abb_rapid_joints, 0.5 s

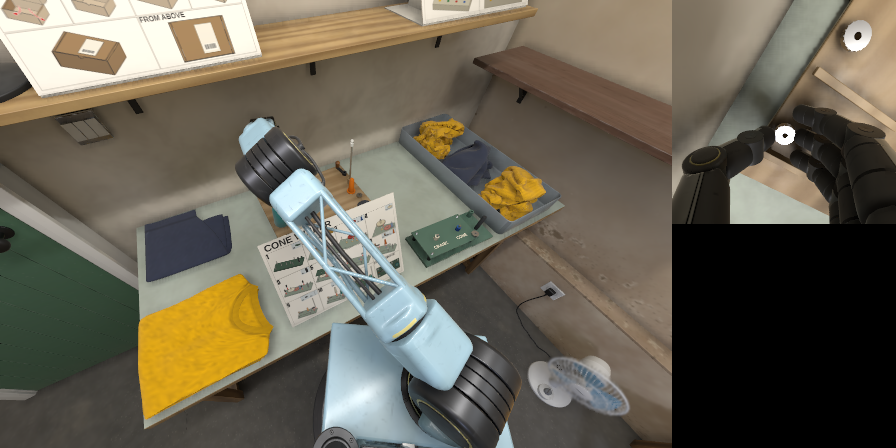R joints -52 64 -32 61 33 62 136, 761 525 818, 1 1 -100, -44 -90 -2, 21, tips 0 -22 175, 30 18 177, 0 22 178, -30 19 177. Torso joints 454. Base. Camera 14 210 1596, 59 5 -81, 9 -100 0
MoveAbsJ [-51.7,64.4,-31.8,61.1,33.0,61.6,135.9], vmax, fine, tool0;
g_MoveTo 20.9;
Set_thumb [0.0,-22.2,174.7];
Set_index [30.3,18.3,177.1];
Set_middle [0.0,22.0,177.9];
Set_ring [-30.3,19.3,176.9];
Set_torso [454.1];
Set_base [0.0,0.0,0.0];

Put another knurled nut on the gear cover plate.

MoveAbsJ [-50.7,59.6,-30.4,66.0,30.6,61.3,125.7], vmax, fine, tool0;
g_MoveTo 5.9;
Set_thumb [0.0,-19.8,173.7];
Set_index [30.3,18.0,177.0];
Set_middle [0.0,18.2,177.0];
Set_ring [-30.3,18.6,176.9];
